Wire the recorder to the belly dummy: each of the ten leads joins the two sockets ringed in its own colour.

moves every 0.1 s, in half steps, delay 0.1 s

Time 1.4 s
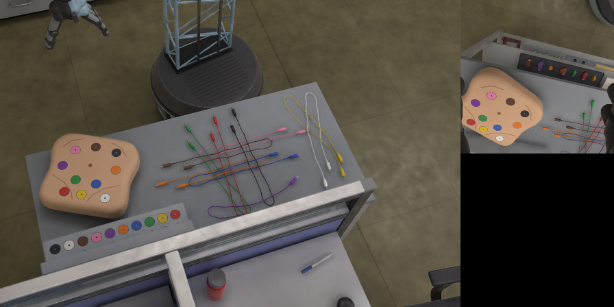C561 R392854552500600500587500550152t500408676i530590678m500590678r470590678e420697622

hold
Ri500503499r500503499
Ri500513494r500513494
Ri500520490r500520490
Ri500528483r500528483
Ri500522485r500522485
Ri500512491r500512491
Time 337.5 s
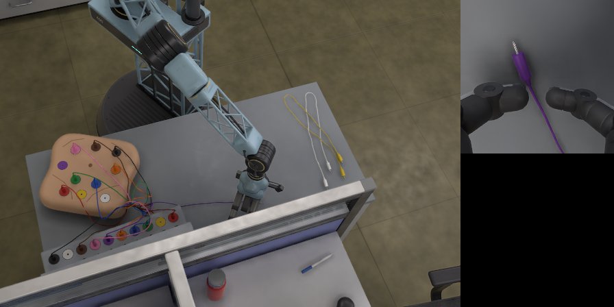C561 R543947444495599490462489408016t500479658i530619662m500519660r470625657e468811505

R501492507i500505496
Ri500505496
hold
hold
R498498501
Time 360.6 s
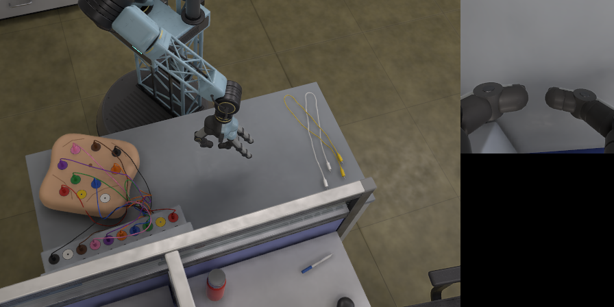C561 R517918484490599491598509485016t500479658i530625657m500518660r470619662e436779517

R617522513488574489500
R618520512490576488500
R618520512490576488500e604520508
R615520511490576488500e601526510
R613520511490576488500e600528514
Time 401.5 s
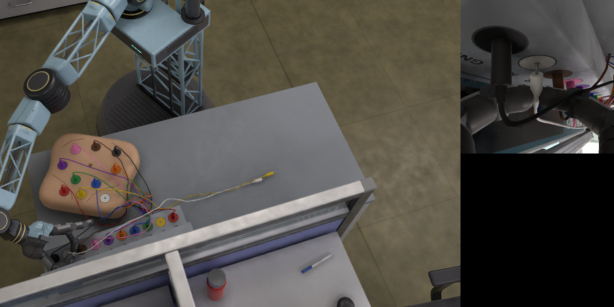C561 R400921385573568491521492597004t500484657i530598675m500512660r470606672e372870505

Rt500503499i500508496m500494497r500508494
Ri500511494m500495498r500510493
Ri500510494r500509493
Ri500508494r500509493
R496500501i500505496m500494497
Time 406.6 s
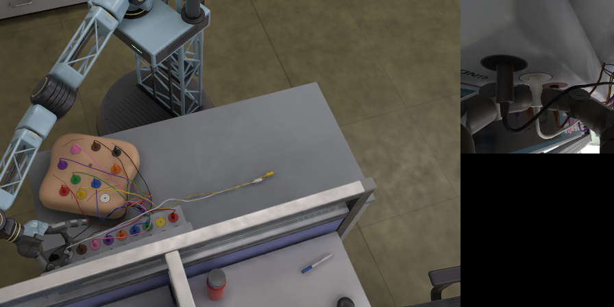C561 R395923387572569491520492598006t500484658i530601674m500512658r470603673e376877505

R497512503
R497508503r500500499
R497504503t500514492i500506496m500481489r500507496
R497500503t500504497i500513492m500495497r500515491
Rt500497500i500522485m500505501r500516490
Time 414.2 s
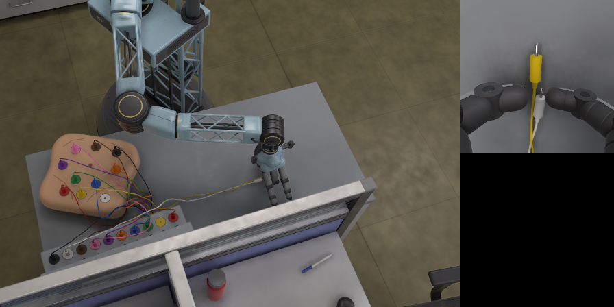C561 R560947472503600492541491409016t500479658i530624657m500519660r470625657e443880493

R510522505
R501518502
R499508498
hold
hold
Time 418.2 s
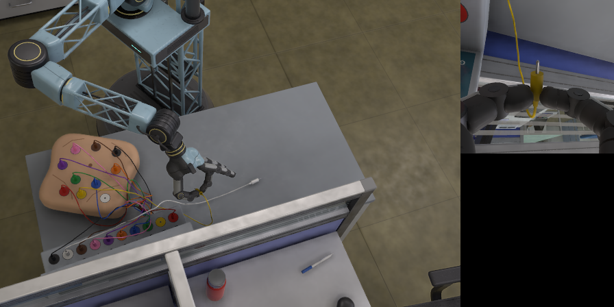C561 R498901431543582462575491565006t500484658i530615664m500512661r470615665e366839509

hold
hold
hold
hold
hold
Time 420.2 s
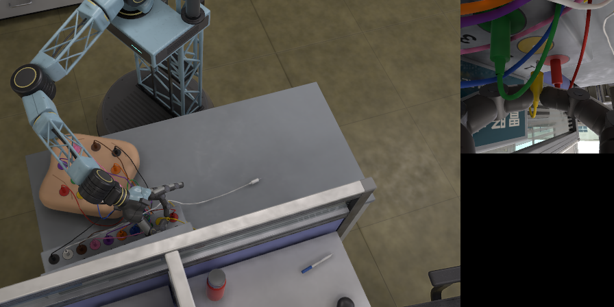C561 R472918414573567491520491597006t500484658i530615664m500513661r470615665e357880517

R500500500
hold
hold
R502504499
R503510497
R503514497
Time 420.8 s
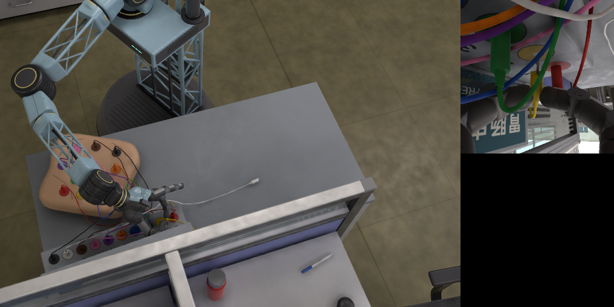C561 R472919414573568491521491597006t500484658i530615664m500513661r470615665e357881516

R499512498
R496506501
hold
hold
R500502500
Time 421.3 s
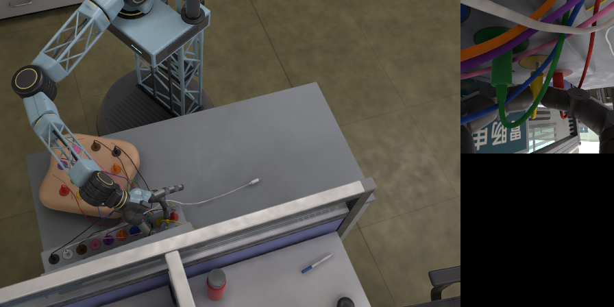C561 R472921414573568491521491597006t500484658i530615664m500513661r470615665e357881517

hold
R497500503t500503498
R493498504i500499501
R487496503r500499501
R483494504i500498501
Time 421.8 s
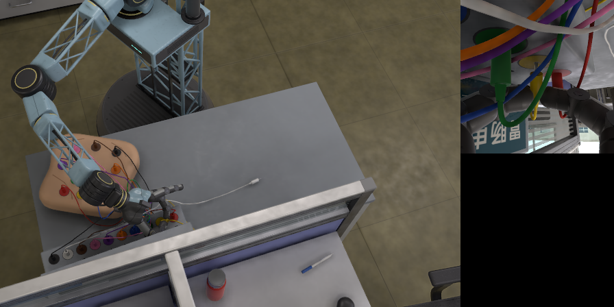C561 R471920414573568491521491597005t500484658i530615665m500513661r470615665e357881517

R481494506501500502500i500498501r500498501
R480494507i500498502m500494497r500498501
R482496507500500503500t500504497i500497502r500497502e491500508
R484498506t500505497i500495504m500492496r500495503
R490500504t500506497i500495503r500493504
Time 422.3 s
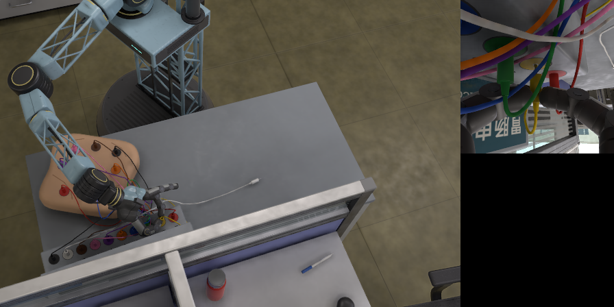C561 R466919416572569490521492597005t500484658i530611668m500512660r470611667e354881519

R494500502i500494504m500491496r500493504
Ri500494503m500492496r500492505
Rt500506496i500493504m500491495r500493504
Rt500508495i500494503m500489494r500492504
R498502501i500498501r500499500
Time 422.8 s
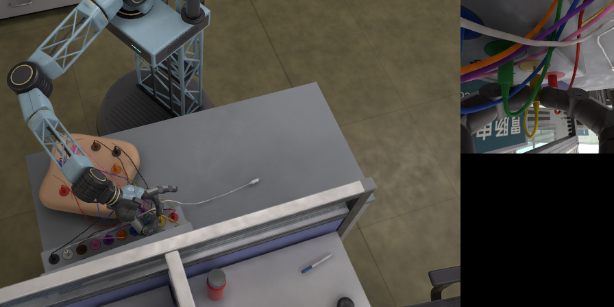C561 R466919416572569490521492597005t500484658i530602673m500512661r470600674e353881519

R495502504501500502500i500503498m500488493r500505498
R495506504t500509495i500506497m500487493r500508496
R497508503t500508495
R498508501t500504498i500499500m500494497r500499500
Rt500499500i500495502m500500501r500495502
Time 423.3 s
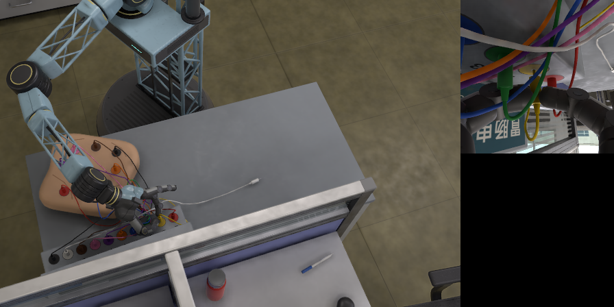C561 R465920416572569491521491597005t500484658i530607670m500512661r470606671e353880520

Rm500501500
hold
Rt500498500i500503499m500503499r500502499
R500500500t500496500i500513493m500505499r500511494
Rt500498500i500517489r500514492
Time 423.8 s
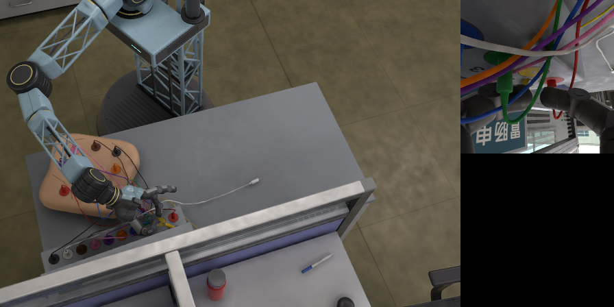C561 R465921416572569491521491597008t500483658i530604672m500514660r470602672e353881520

Ri500515489r500514491
Ri500511491m500501500r500513491
Rr500510492
R507500499i500504497
R515502495t500501500i500503498m500499500r500504497
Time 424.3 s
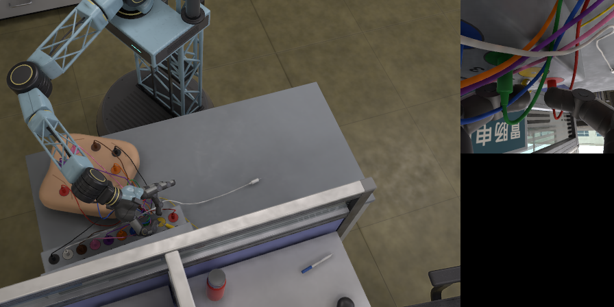C561 R465921416572569491521491597013t500481658i530623658m500517660r470623659e353881520

R515502495t500504500m500496500
Rt500505500m500495500
Rm500495500
Rt500504500m500495500
Rt500503500m500495500
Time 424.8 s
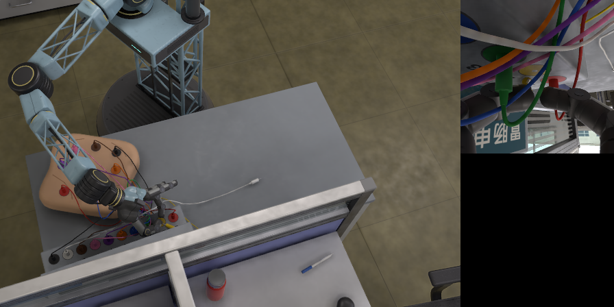C561 R467921416572569491521491597003t500486658i530624658m500511660r470623658e355880519

Rt500504500m500495500
Rt500504500
Rt500501500m500499500
R500504500t500501499i500498501m500496498r500499500
R498508501t500501499i500496503r500497502
R498512501i500496504r500496503
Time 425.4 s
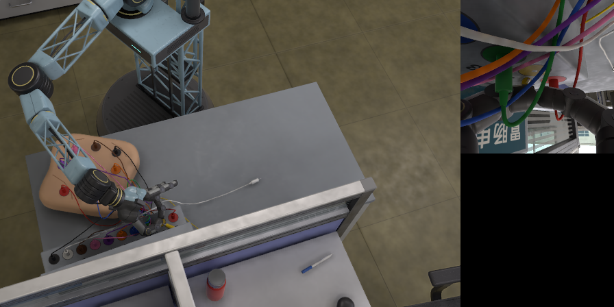C561 R467922416572569491521491597000t500488658i530621660m500508661r470621661e355881519

R498514501i500498501r500499501
R500514500r500501499
R500514500i500499501
R500508500t500502498i500495504m500495497
R500504500t500509494m500485490r500498501
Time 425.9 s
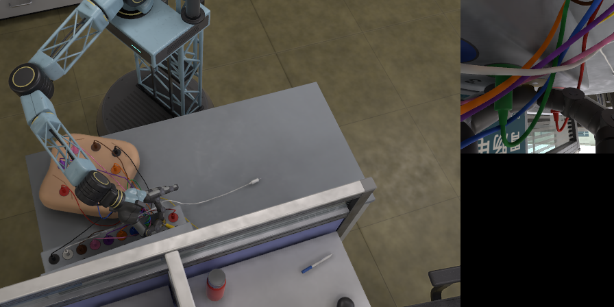C561 R467925416572569491521491597000t500488658i530617663m500508660r470616664e355882519

Rt500515490i500497502m500476482r500495504
Rt500517489i500496503m500473480r500492505
Ri500494504r500492505
Ri500493505r500493505
Ri500495503r500492505
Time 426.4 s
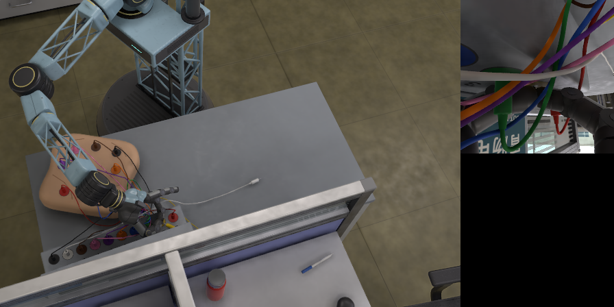C561 R467925416571569491521491597000t500489657i530609669m500506659r470608670e355882519

Ri500497502
Rt500517489i500499500r500497501
Ri500498501r500498501
Rr500497501
Ri500496502r500496502
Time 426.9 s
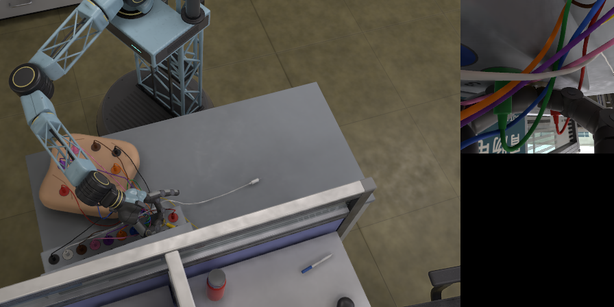C561 R467925416571569491521491597000t500490657i530604672m500506659r470601674e355882519

R500498500
R500486500r500496501e502502499
R500470500t500516489i500498501r500498501
R500454500t500509493i500506496m500483487r500507496
R501444502t500498499i500515490m500500497r500520489
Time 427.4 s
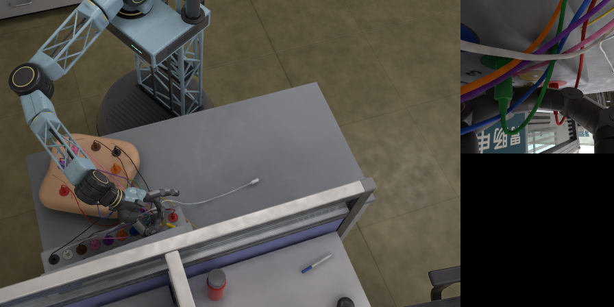C561 R467920416572569491521491597000t500489657i530601674m500506659r470597675e354880519

R503440503500500503500t500490501i500520486m500512501r500521487e498460491
R507444505501498510500t500489501i500517487m500513501r500517488e504454489
R511454506500498521500i500511491r500511491
R513466510501498531500t500496501i500506495r500508493
R513472510500498537500
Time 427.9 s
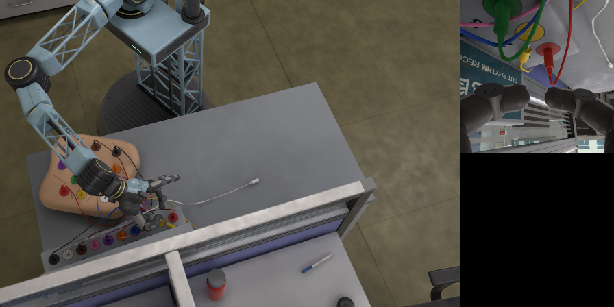C561 R469908417562578491521494598017t500479658i530623658m500519660r470622659e356865515

R513472510500498537500m500499500
R514476507499500533500m500499500
R510482505500500524500
R503490503500500513500
hold
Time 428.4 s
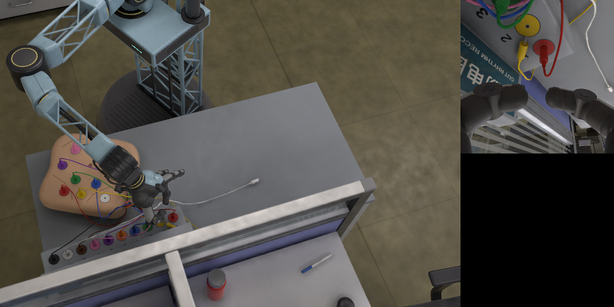C561 R471903418542590491521500598016t500479658i530625657m500518660r470625657e363848510

hold
hold
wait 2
R501502502
hold
hold
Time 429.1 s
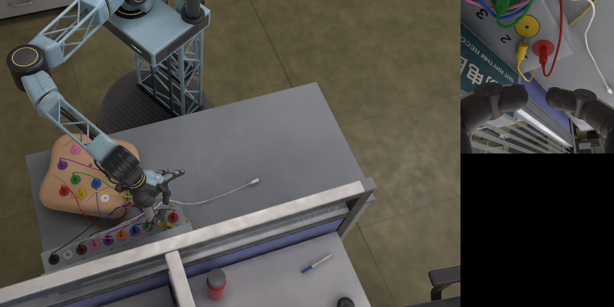C561 R471903419542590491521500598016t500479658i530625657m500518660r470625657e363847509

hold
R502502499501506504500t500498500m500502500
R503504495504516510500t500497500m500503500e516484491
R508506493506524513500m500503500
R508510493507530515500
R508512493510534515500
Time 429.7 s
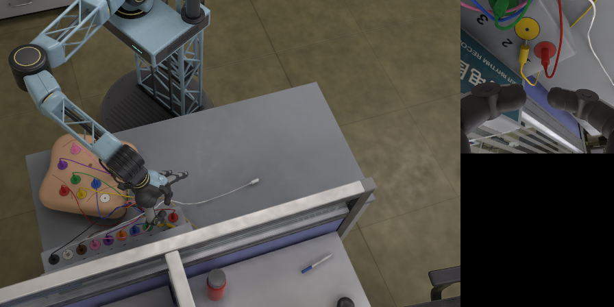C561 R472904417535593489533498594022t500476658i530625657m500521660r470625657e368842507

R509510492512534516500
R508512491513534515500e549476477
R508510491513534515500
R509512492515534514500
R509510492516534513500
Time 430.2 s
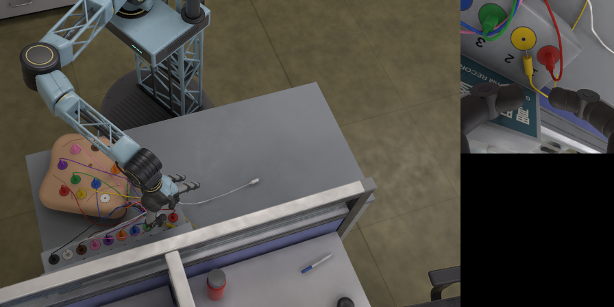C561 R473908415519598492560495580022t500476658i530625657m500521660r470625657e380835502

R508510491515532511500
R505512493516532510500e550498481
R505512493516532510500e550506481
R506518492515530508500e545514482
R508532491510520505500
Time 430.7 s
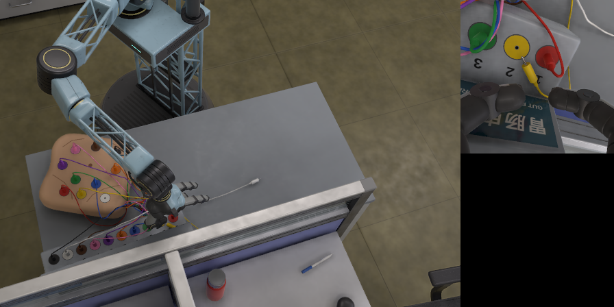C561 R475911414509600502581492558022t500476658i530625657m500521660r470625657e392835497

R506546492
R503546492
R502536493
R503520497
R500508500
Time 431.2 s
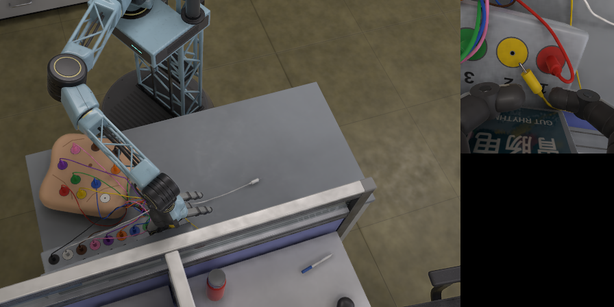C561 R476921412507600505585491553022t500476658i530625657m500521660r470625657e396840496

hold
hold
R500510500
R500520500500502500500
R500526500e499520498
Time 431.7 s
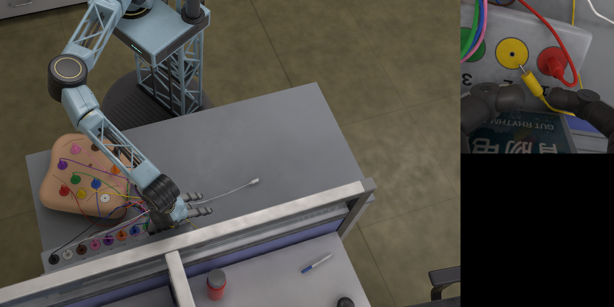C561 R476922412508600505585491553022t500476658i530625657m500521660r470625657e396840496

R499522498500502500500
R497514500
hold
hold
Rt500502501m500498500
Rt500505501m500495500
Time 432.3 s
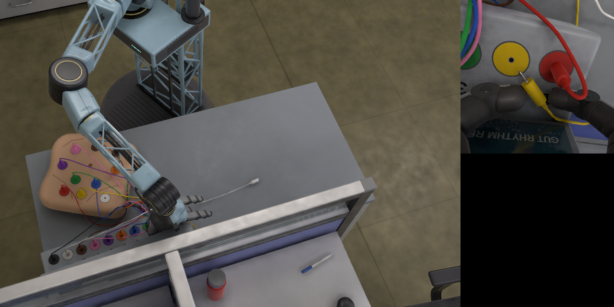C561 R476926411507600504585491552021t500477657i530625657m500521660r470625657e396843495

hold
Rt500504501m500495500
Rt500503501m500495500
Rt500499500m500498499
Rt500502498i500496504m500493496r500495504
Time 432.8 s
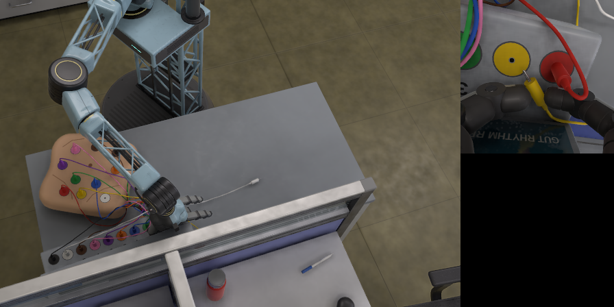C561 R476926411507600504585491552011t500482658i530625657m500516661r470625657e396843495

R501504502t500505496i500493506m500489493r500493506
Rt500506496i500493506m500488493r500492506
Rt500508497i500492506m500489495r500492506
Ri500492506r500492506
Ri500492506r500492505
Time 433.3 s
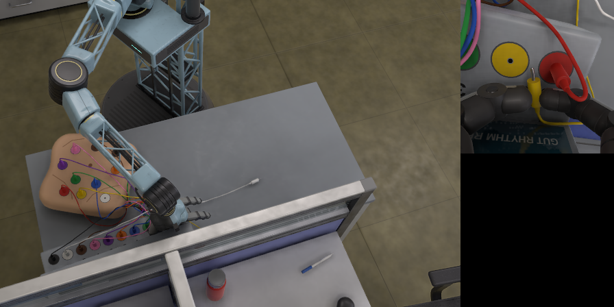C561 R476926411507600504585491552006t500483656i530616664m500512658r470615664e396843495

Rt500507497i500492505m500489495r500492505
Rt500507497i500492505m500488495r500492505
Ri500492505r500492505
Rt500508497i500492505m500488494r500492504
Ri500492504r500492504
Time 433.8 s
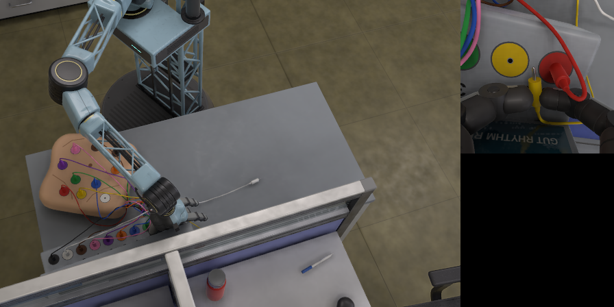C561 R476926411508600504585491552005t500484656i530604672m500512659r470603672e396843495

R500502500500502500500i500495502r500493504
R498500501500506500500
R498500504500510500500t500506497i500498501m500491495r500498501
R498500504500508500500t500502499i500501500m500497499r500501499
Rt500499500m500499500r500503498
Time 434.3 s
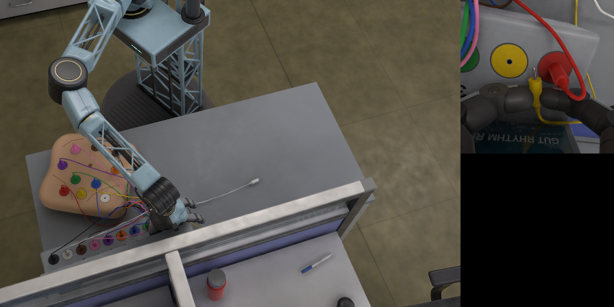C561 R476926412508600504588491548005t500484657i530597675m500512659r470595676e395842496

R500500500m500501500
Rt500499500
Rt500499500m500501500
Rt500496500m500503500
Rt500496500
Rm500503500
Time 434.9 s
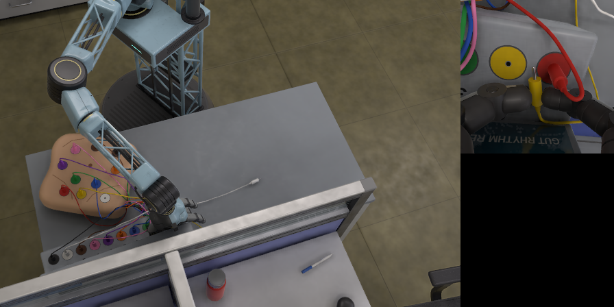C561 R476926412508600504588491547011t500481657i530599675m500515660r470598674e395842496

Rt500497500m500501500
hold
hold
R500498500500498500500
R502498496500488500500
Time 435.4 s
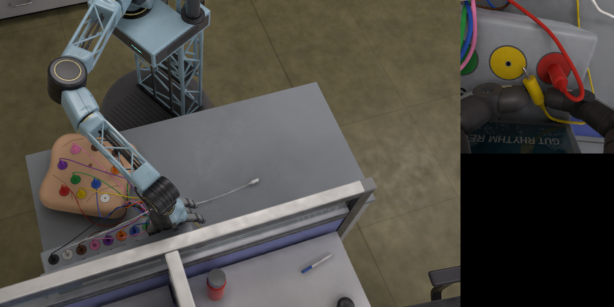C561 R476926412508600504588491547015t500478656i530599675m500517660r470598674e395842496

R506500492500480500500t500501501i500503498m500501500r500503498
R505500493500484500500i500514491r500513493
Ri500516490r500517490
Rt500501501i500514491r500515491
Ri500510493r500511493
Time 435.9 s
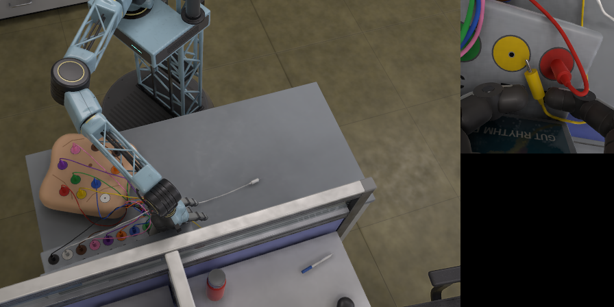C561 R476926411507600505583491556015t500479657i530612667m500518660r470612667e397842495

Ri500508494r500507495
R500500500500498500500i500505496r500504497
R498502504500490500500
R497502505500486500500
R497502505500490500500
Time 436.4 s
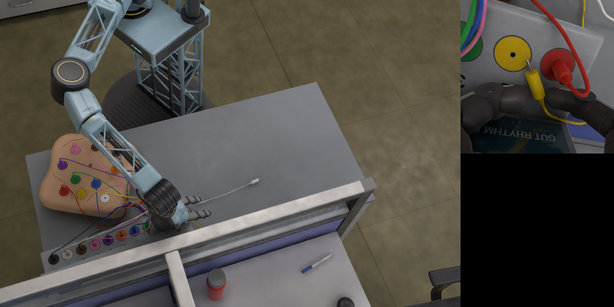C561 R476926411507600505580491559015t500480657i530621660m500518660r470621661e397842495

Rt500499501
hold
Rt500501501i500504497m500498501r500504496
R500502500t500504501m500496501
Rm500495500
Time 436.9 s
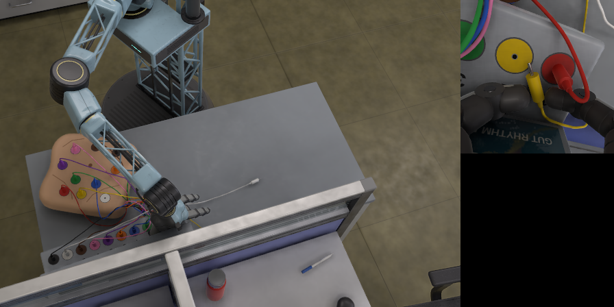C561 R476926411507600505578492562013t500480657i530623658m500517660r470622659e397842495

Rt500504501m500495500e497512500
Rt500499500m500498499
R500504500t500502498i500498502m500493496r500496503
Rt500505497i500494505m500489493r500493506
Rt500507496i500491508m500487492r500493506
